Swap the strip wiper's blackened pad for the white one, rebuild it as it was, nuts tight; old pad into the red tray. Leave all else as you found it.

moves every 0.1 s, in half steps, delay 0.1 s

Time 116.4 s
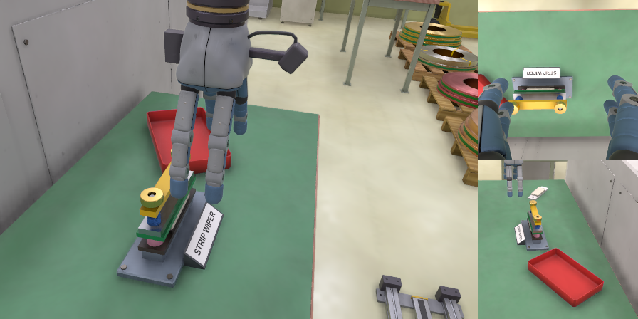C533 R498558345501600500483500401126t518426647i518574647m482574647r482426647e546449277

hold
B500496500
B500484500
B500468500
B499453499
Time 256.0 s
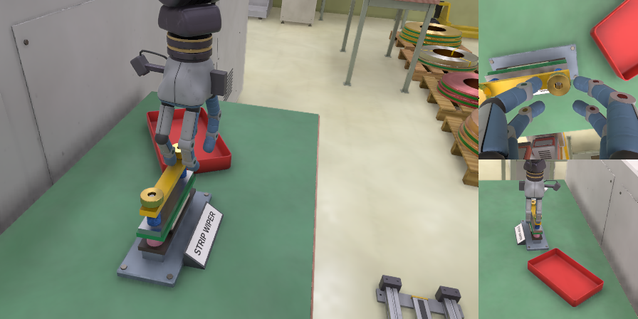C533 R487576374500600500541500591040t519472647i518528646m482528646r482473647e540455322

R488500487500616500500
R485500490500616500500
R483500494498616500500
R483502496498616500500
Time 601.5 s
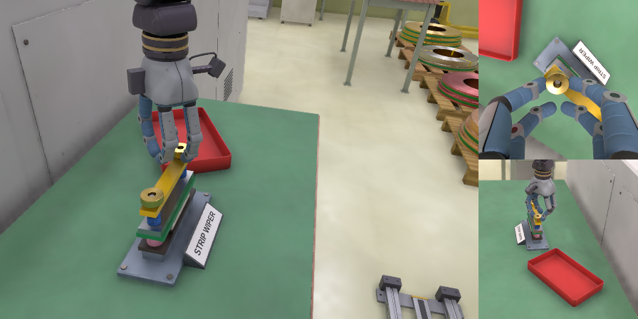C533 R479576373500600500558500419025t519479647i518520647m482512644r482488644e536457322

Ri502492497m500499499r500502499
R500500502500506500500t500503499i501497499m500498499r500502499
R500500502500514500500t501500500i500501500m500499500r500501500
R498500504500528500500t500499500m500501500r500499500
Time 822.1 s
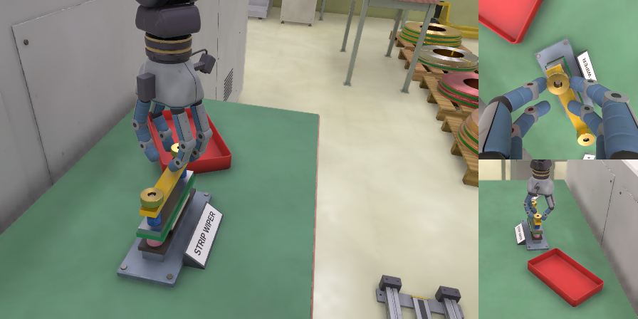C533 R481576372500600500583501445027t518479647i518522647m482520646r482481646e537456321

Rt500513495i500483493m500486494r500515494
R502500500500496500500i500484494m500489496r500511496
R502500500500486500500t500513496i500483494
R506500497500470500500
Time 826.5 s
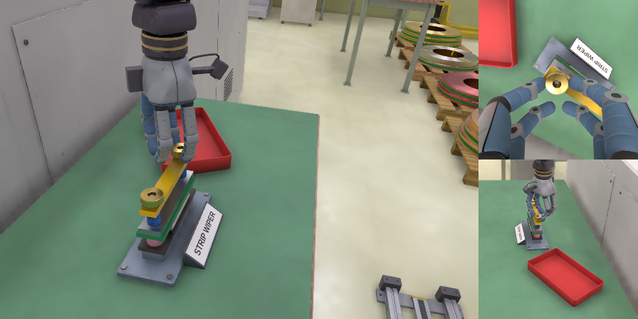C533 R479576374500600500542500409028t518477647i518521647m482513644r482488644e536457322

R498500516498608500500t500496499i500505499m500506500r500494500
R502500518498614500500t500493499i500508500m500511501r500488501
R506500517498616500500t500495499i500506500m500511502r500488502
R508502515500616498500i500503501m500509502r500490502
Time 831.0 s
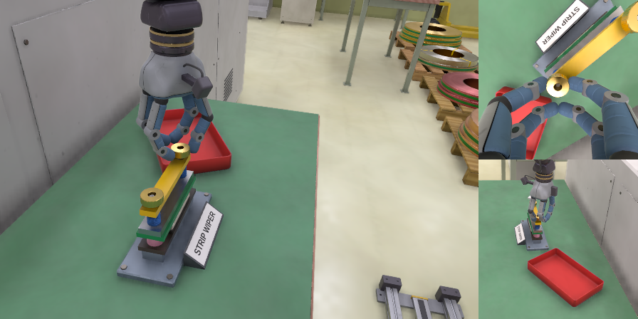C533 R480576379500600500428500430024t519480647i518520646m482507642r482493642e536458325

R490500487502394500500t499510497i501490497m500501501r500498501
R490500485502394502500t499509497i501491497m500502501r500497501
R498500482500396502500i501492498m500503501
R498500482500396500500t499508497i501492498m500503501r500497501
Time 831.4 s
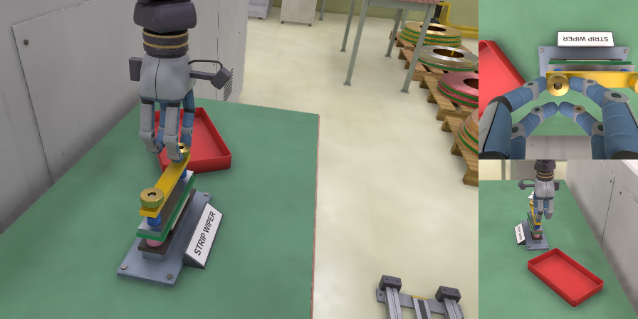C533 R479576376500600500503500400024t519480647i518520646m482508643r482491643e535458324

R502500484500404500500i502492498
R505500487500420500500t499509497i502492497
R505500491500446500500t499511497i502490497m500499500r500502500
R501500494500474500500t500512496i502488496m500496499r500504499
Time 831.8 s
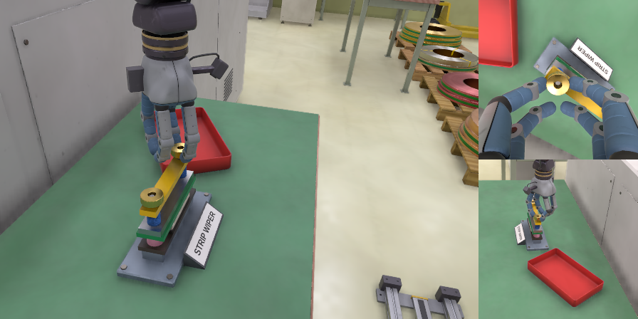C533 R480576373500600500555500417024t518480647i518520646m482510644r482489643e536457322

Ri502488496m500496498
Rt500511496i502489496m500498499r500501499
Rt499509497i502491498m500502501r500498501
R500500500500504500500t499505499i501496499m500502501r500499501
R500500500500510500500t500501500i500500501m500500501r500501500
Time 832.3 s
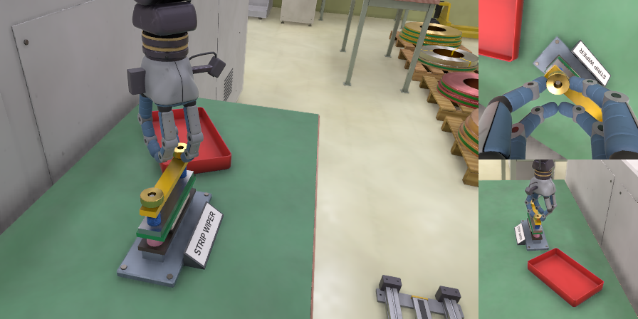C533 R480576373500600500558500419024t519480647i518520646m482508643r482491643e536457322

R498500502500522500500t500499500i500501500m500500499r500500499
R498500504500536500500
R497500508500560500500t500500499i500501499m500501499r500498500
R497500512498588500500t500499499i500501499m500502500
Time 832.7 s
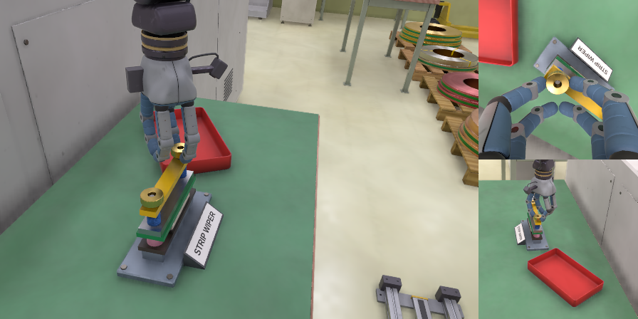C533 R479576374500600500542500409028t519478647i518522647m482508642r482491642e536457323

R498500516498608500500t500496499i500505500m500506501r500494501
R502500518498614500500t500492500i500508501m500515503r500486503
R504500518500616498500t500493500m500516503r500485503
R508502515500616498500t500498500i500503500m500513503r500487503
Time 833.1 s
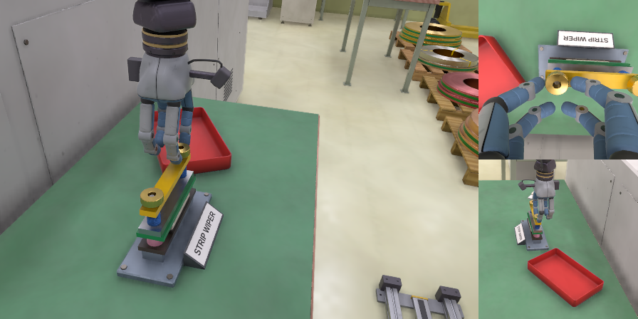C533 R479576377500600500480500402036t519474647i518525646m482514643r482486644e535458324

R512502513500616500500m500508502
R514500513498616500500i500499500
R515500508498616500500r500498500
R517500506500616500500
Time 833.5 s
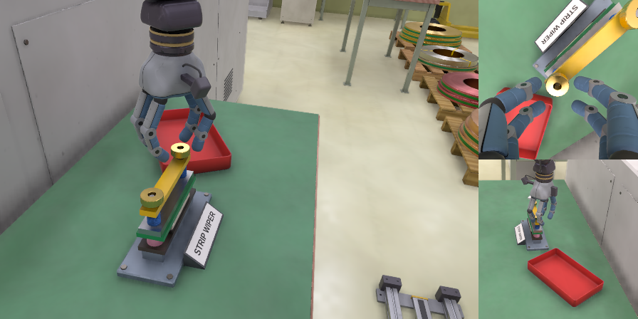C533 R481576380500600500410500457041t519471647i518528647m482527647r482473647e536458326

R518498502500616500500m500501500
R518500498498616500500
R515502494498616500500
R515500490500616500500
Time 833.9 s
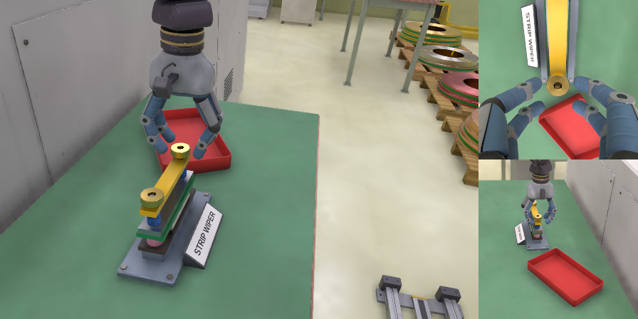C533 R484576380500600500403500526041t519472647i518528647m482528647r482472646e538457325

R513500488500616498500
R511498487498616500500
R506502485498616500500
R504500483500616500500
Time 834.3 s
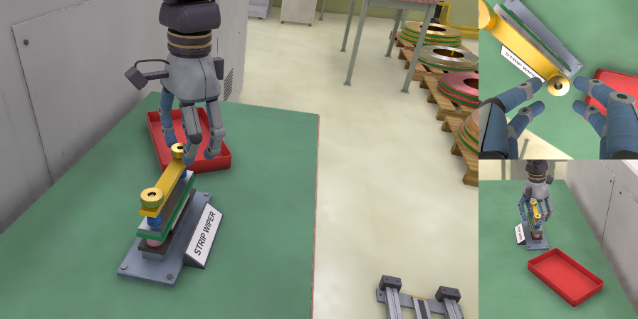C533 R487576377500600500462500592040t519472647i518528647m482528647r482472646e540456323

R500502482500616498500
R498500482498616500500
R494500483498616500500
R490498485498616500500
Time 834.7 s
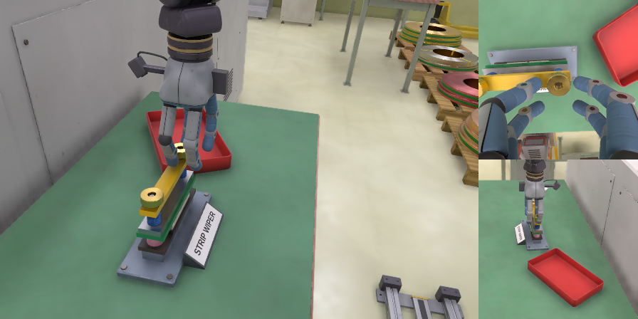C533 R487576374500600500541500591040t519472647i518528647m482528647r482472646e540455322

R486500487500616500500
R485500492500616500500
R483500494500616500500
R484500498498616500500
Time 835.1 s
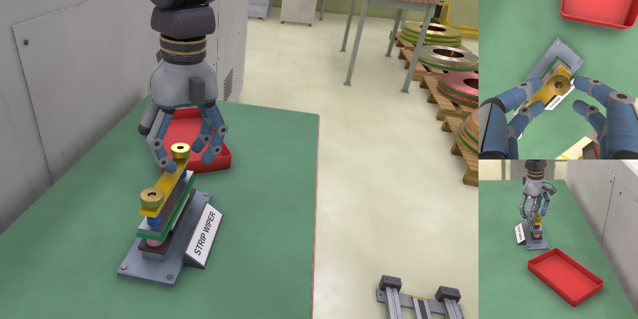C533 R485576372500600500594500533040t519472647i518528647m482528647r482472646e539455321

R484502500498616500500
R484502504498616500500
R486500504500592500500
R492500503500548500500
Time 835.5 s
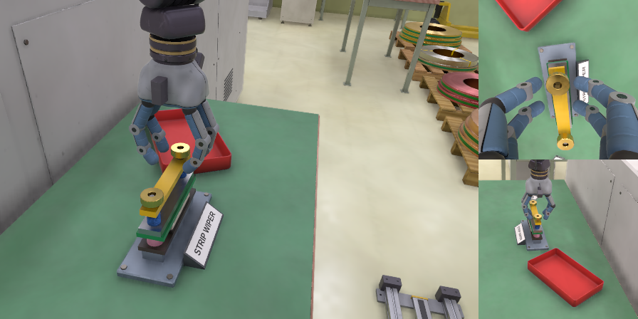C533 R481576372500600500589500455040t519472647i518528647m482528647r482472646e537456321

R498500500
hold
hold
Rt500503500i500496500m500496500r500503500
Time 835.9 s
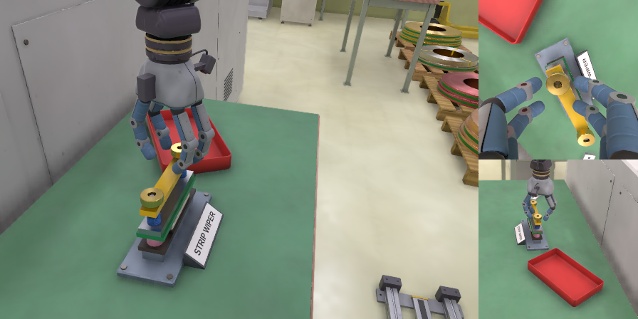C533 R481576372500600500583501445040t519472647i518528647m482528647r482472646e537456321

Rt500507500i500495500m500495500r500507500
Ri500495500m500495500r500505500
Rt500505500i500495500m500495500r500505500
Rt500505500i500495500m500495500r500505500
Rt500501500i500498500m500499500r500501500
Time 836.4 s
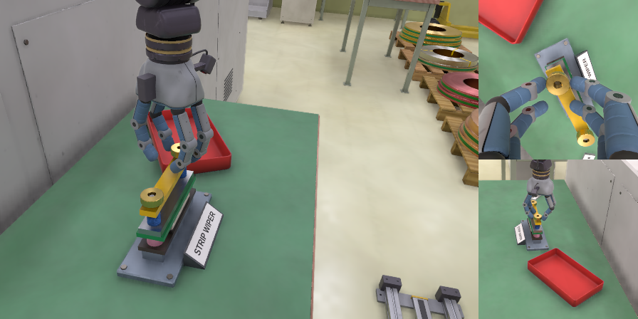C533 R481576372500600500583501445028t519478647i518522647m482522647r482478646e537456321

Rt500505498i500493497m500494498r500506498
Rt500509497i500486495m500488496r500511496
Rt500512495i500483493m500485494r500514494
Rt500511496i500485495r500511496
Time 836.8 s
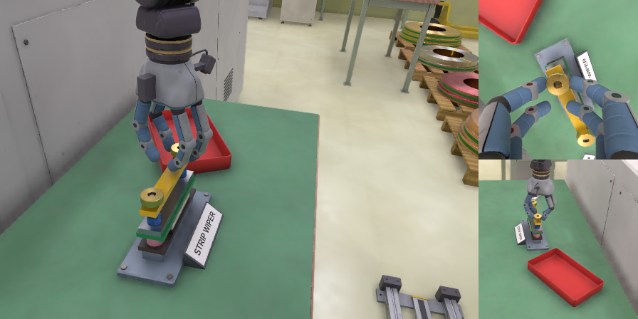C533 R481576372500600500584501445025t519479646i518521646m482514644r482486644e537456321

R500500500500496500500t500513496i500483495m500493498r500507498
R502498498500486500500i500483494
R504498498500470500500
R508500497500450500500
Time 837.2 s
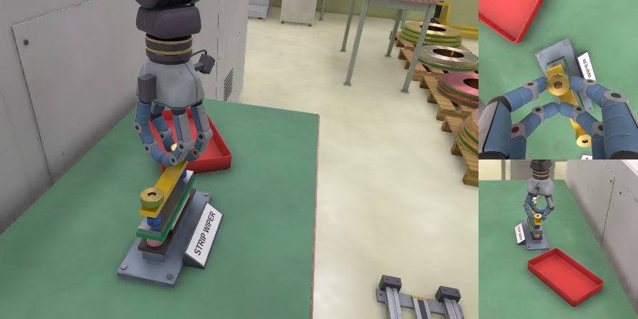C533 R481576372500600500587501450024t519480647i518520646m482507642r482493642e537456321

R512500497500426500500t499510496i500485495m500500499r500501500
R516500498502402500500t499509497i500488496m500502501r500498501
R516500500502388500500t499508498i500489497m500504502r500497502
R516500502502382500500m500503501r500497501
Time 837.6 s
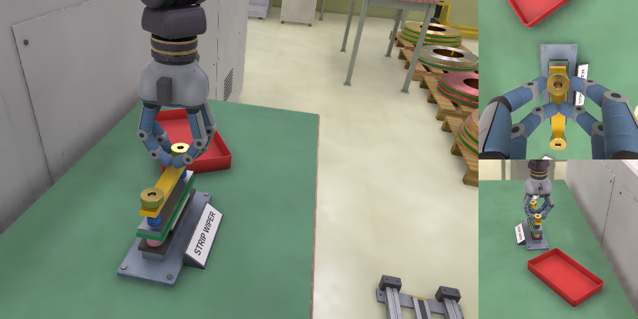C533 R484576371500600500600500504024t519480647i518520646m482508642r482492643e539455321

R517498506500382500500
R516498512500380500500t499506498i500490497m500502501r500497501
R512500515500380500500t499505498i500492497m500504501r500496501
R508500515502380500500t499504498i500493498r500495501
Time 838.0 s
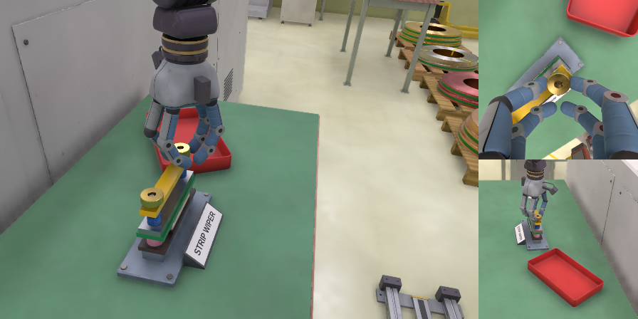C533 R487576373500600500565500576025t519480647i518521647m482511644r482489644e540455322

R506500515502382500500m500504501
R502500518502382500500t500506498i500489497m500499500r500501500
R500500518500382500500t500510497i500484495m500493498r500508498
R496500517500382500500r500508497
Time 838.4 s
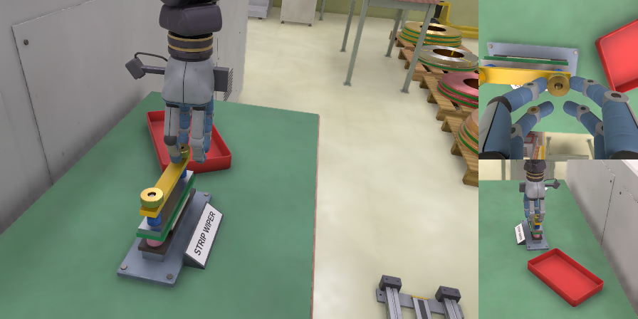C533 R488576376500600501488499599025t518480647i518521647m482513645r482486644e540455323

R492500515500380500500t500511496m500494497
R489500513500380500500m500497499
R487500512500380500500t499509497i500487496m500501500r500499501
R483500508502382502500t499507497i500489496m500503501r500497501
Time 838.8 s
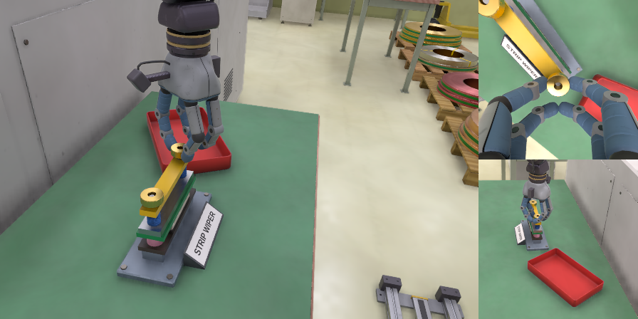C533 R486576379500600500419500558024t519481646i518520647m482507642r482493642e538457325

R485498508502382502500t499506498i500491497m500504502r500496502
R482500502502380500500m500504501r500496501
R482500498502380500500t499508498i500490497m500501501r500499501
R481500494500380500500t499509497i501488496m500498499r500502499
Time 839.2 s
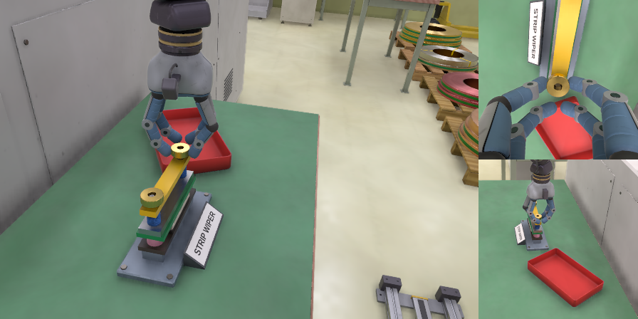C533 R483576380500600500401500490024t519480647i518520647m482511644r482490644e537458326

R485498492500382500500t499511496i501486495m500496498r500504498
R485500490502382502500t499510497i501487496m500497499r500503499
R488500485502382502500t499509497i501488496m500499500r500501500
R490498483502380502500i501489496
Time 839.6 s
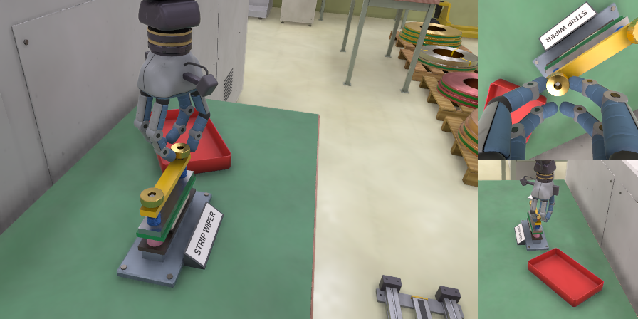C533 R480576378500600500449500414024t519480647i518520646m482508643r482492642e535458325

R496500482500380500500t499509497i501490497m500502501r500498501
R502500480500382500500t499508497i501491497m500503501r500497501
R500500484500394500500i501492498
R505500487502414500500t500507498i501492498
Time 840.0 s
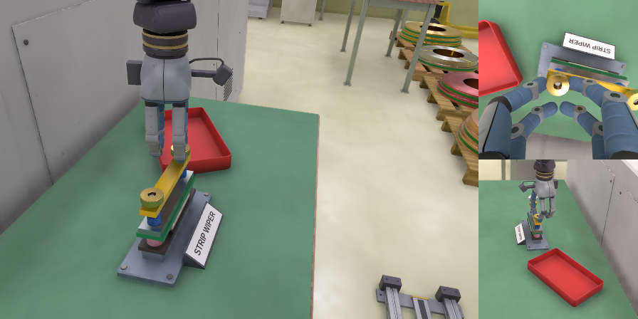C533 R479576375500600500528500404025t519479647i518520646m482510644r482490643e536457323

R503500492500444500500t500510497i501489497m500499500r500501500
R502500496500474500500t500511496i501486495m500496498r500504498
R500500498
Ri501487496m500498499r500502499
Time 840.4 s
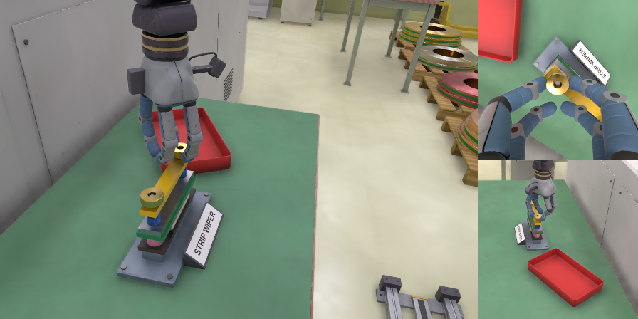C533 R480576373500600500558500419024t519480647i518520647m482509643r482491643e536457322

Rt499509497i501488496m500501500r500499500
R500500500500504500500t500505498i500494498m500501500r500499500
R500500500500508500500t500501500i500499500
R498500502500520500500t500499500i500501500
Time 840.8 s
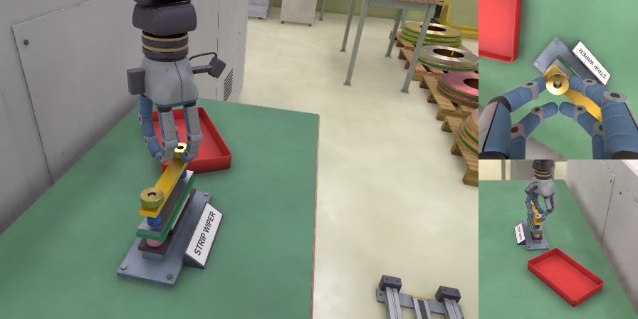C533 R480576373500600500556500417025t519479647i518520647m482509642r482492642e536457322

R496500504500534500500i500501500m500501500r500499500
R497500508500558500500
R497500512498584500500t500499500i500501500m500502501r500498501
R500500516498602500500t500496500i500505500m500506501r500494501
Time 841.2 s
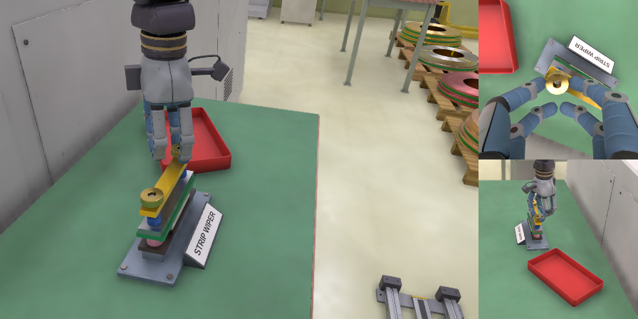C533 R479576375500600500520500402028t519477647i518521647m482509642r482491642e535457323

R500500516498608500500t500492500i500507500m500514503r500486503
R504500516500608500500t500494500m500515503r500485503
R506500515500610500500t500498500m500512503r500487503
R510500515500610498500m500507502
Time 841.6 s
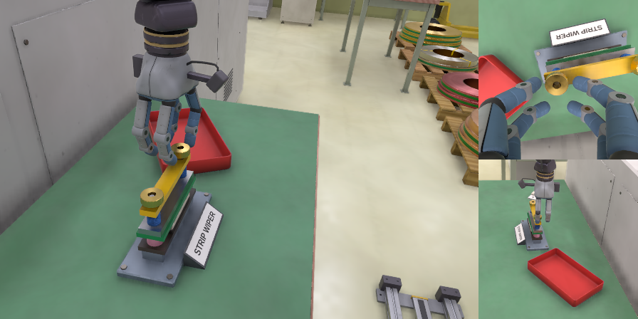C533 R479576378500600500447500415041t519470647i518528647m482524646r482477646e535458325

R512500513498610498500m500504501r500496501
R515502508498608500500
R515500506500608500500m500502500
R516500502500608500500r500499500
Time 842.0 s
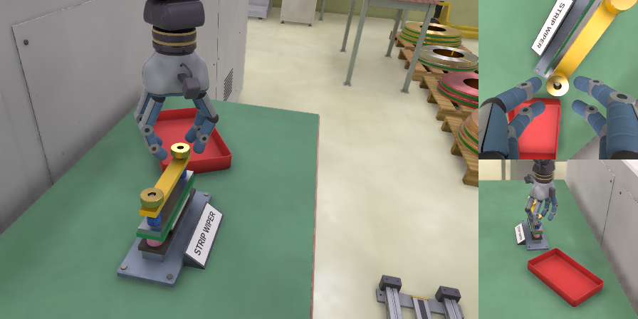C533 R482576380500600500406500466041t519471647i518528647m482527647r482473646e536458326

R516500500500610500500
R518500498498610500500
R515500494498610500500
R513500490500608500500
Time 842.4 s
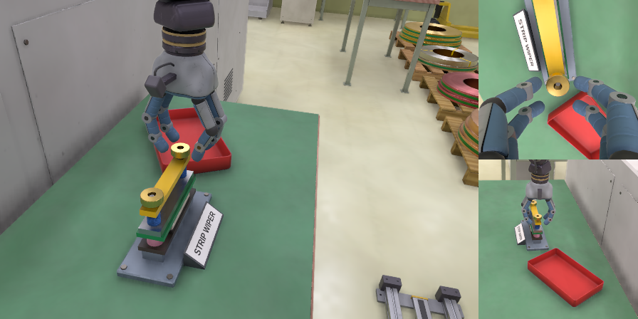C533 R486576380500600500413500550041t519471647i518528647m482528647r482472646e539457325

R511500489500608500500
R507500491500586500500
R505500495498546500500
hold
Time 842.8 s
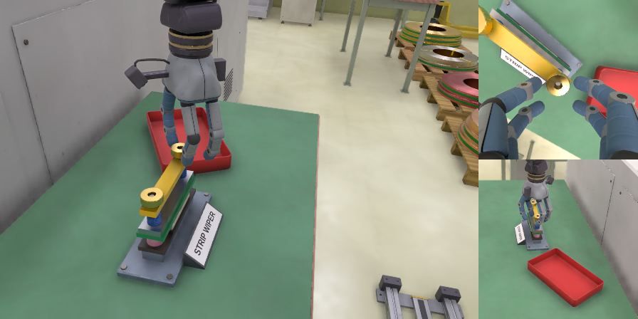C533 R487576378500600501453499588041t519471647i518528647m482528647r482472646e540456324

R500500500500502500500
hold
hold
hold
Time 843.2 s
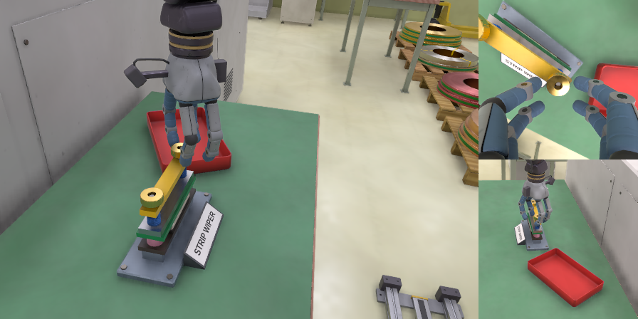C533 R487576378500600500455500589041t519471647i518528647m482528647r482472646e540456324

Rt500505500i500496500m500496500r500503500
Rt500506500i500494500m500495500r500505500
Rt500506500m500495500
Rt500506500i500494500m500495500r500505500
Rt500505500i500494500m500495500r500505500
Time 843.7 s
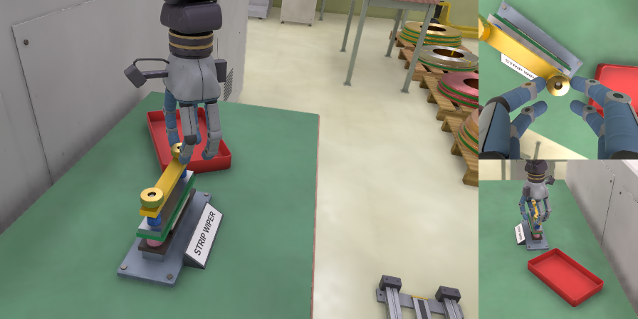C533 R487576378500600500455500589030t519477647i518523647m482524647r482476646e540456324

Rt500501500m500495500
Rt500504498i500495498m500497499r500503499
Rt500509497i500489496m500492497r500508497
Rt500513495i500483494m500487495r500513495
Rt500513495i500483493m500487495r500513495
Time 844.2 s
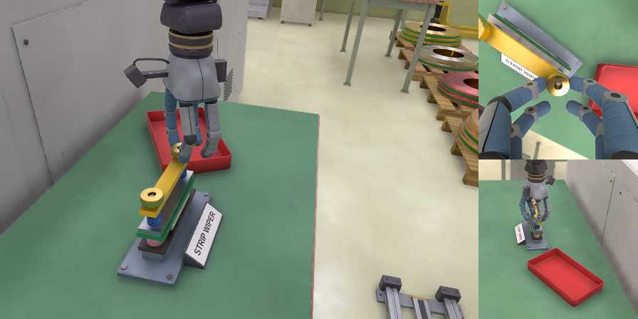C533 R487576378500600500455500589026t519479647i518521647m482518646r482482645e540456324

R500500500500494500500t499514495i500482493m500490496
R500500502500486500500m500496499r500504499
R498500504500468500500t500512496i500483494m500499500r500501500
R495498507500450500500i500484495m500501501r500500501
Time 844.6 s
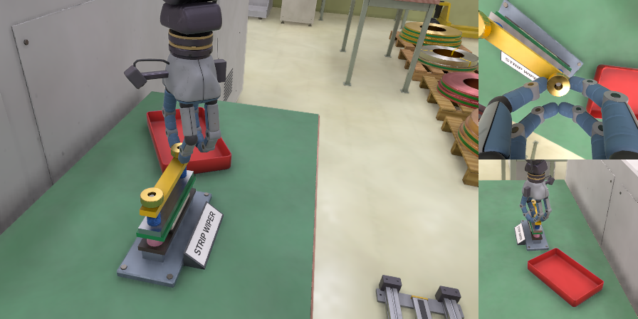C533 R487576378500600500449500586024t518481646i518520646m482507642r482493642e540456324

R493498509500428500500t500510497i500486496m500502501r500498501
R489500509500406500500t499509497i500488496m500503501r500497501
R487500508502392500500t499508498i500489497m500504502r500496502
R485500508502388500500t499506498i500491497m500505502r500495502
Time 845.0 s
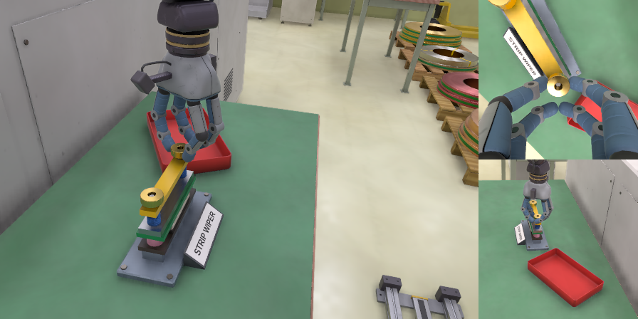C533 R485576379500600500412500547023t520481647i518520647m482509643r482491643e538457325

R485498506502388500500i500492498
R482500502500386500500t499505498i500493498m500504501r500496501
R482498498500386502500m500503501r500497501
R483500494500388502500
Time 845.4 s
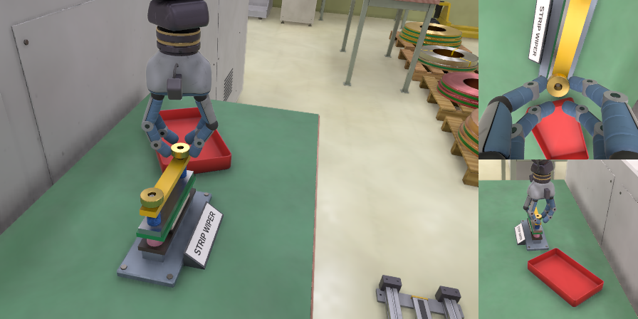C533 R483576380500600500402500480025t519480647i518521647m482513645r482487644e537458326

R485498490502388502500t499509498i500489497m500498499r500502499
R486500487502388500500t499512496i500486495m500493497r500507497
R490500485502386500500t499513496i500485495m500492497r500508497
R492500485500388502500t499512496i500487495m500495498r500505498
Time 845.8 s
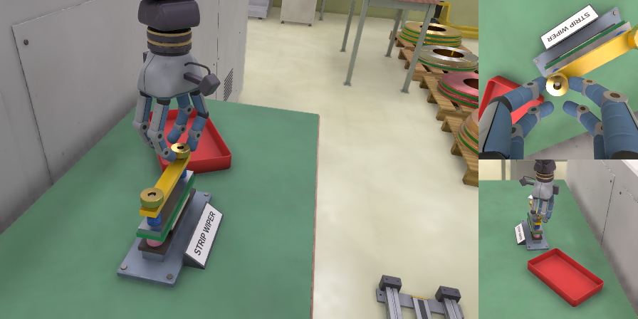C533 R480576378500600500453500412024t519479647i518519647m482511643r482489643e535458325

R498500482500388502500t499509497i500490497m500501501r500499501
R502500482500388500500i500491497m500504501r500496501
R500500484502398500500t499507498i500493498m500506502r500494502
R503500488502416500500t500506498i500495499m500506502r500494502
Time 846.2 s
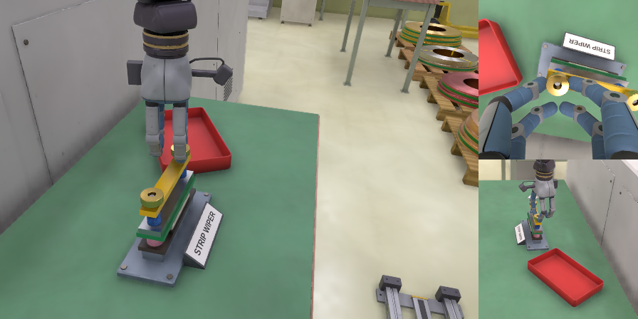C533 R479576375500600500528500404025t519479647i518520647m482510643r482489643e536457323

R503500490500444502500t500507498i500493498m500503501r500497501
R501500494500474500500t500509497i500490497m500499500r500501500
Rt499510497i500489497m500496499r500504499
Ri500489496
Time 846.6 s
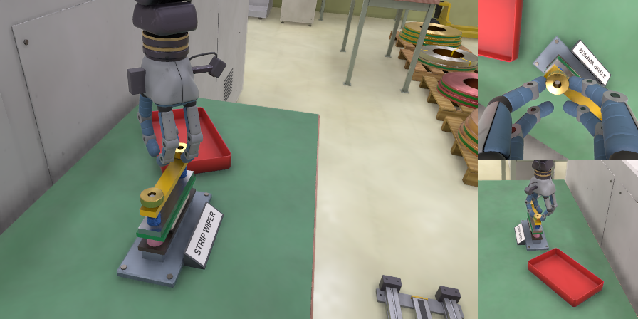C533 R480576373500600500558500419025t519479647i518520647m482513645r482486644e536457322

hold
R500500500500504500500t500505499i500495499m500500499r500500499
R500500502500510500500t501500500i500500501m500502500r500498500
R498500502498522500500t500499500i500501500m500503501r500497501
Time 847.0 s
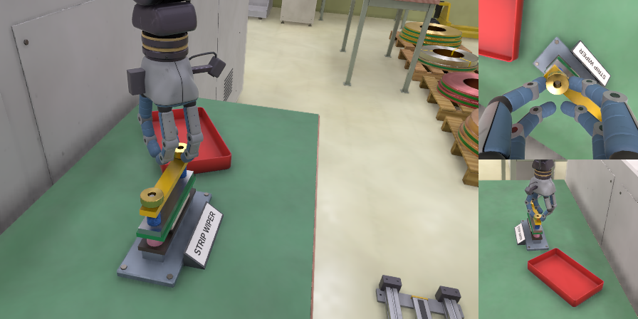C533 R480576373500600501557500418025t519479647i518520647m482510643r482489643e536457322

R496500504498536500500i500501500m500503501r500497501
R497500508500560500500t500499500m500503501r500497501
R498500514500588500500i500501499
R500500516500608500500t500496499i500505499m500506500r500494500
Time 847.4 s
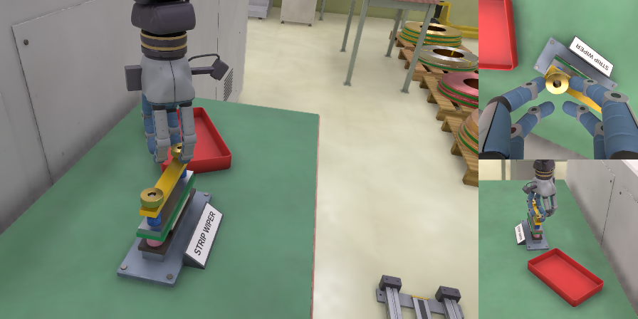C533 R479576374500600500528500404029t519477648i518522647m482514644r482486644e535457323

R500502518498614500500t500493499i500507500m500511501r500489501
R504500516498616500500t500495499m500512501r500489501
R508500517498616500500m500509502r500491502
R512500515500616500500i500501500m500505501
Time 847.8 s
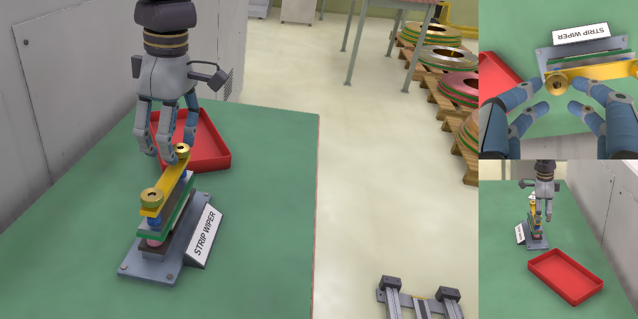C533 R479576378500600500451500413040t519471647i518527647m482524645r482476645e536458325

R514502513500616498500t499501500m500503501
R515500506498616498500
R517500504498616500500r500499500
R518500502500616500500
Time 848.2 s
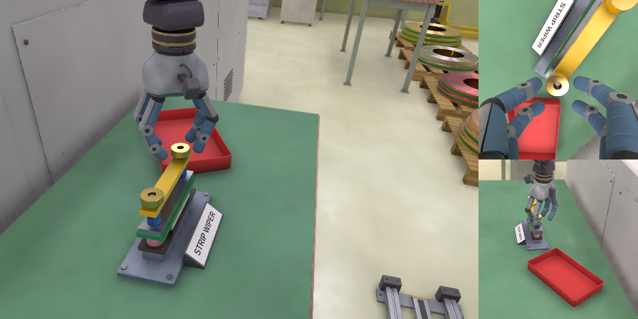C533 R482576380500600500406500466040t518472647i518528647m482528646r482473647e536458326

R518500498500616500500
R516500496500616500500
R515500492498616500500
R513500488498616500500
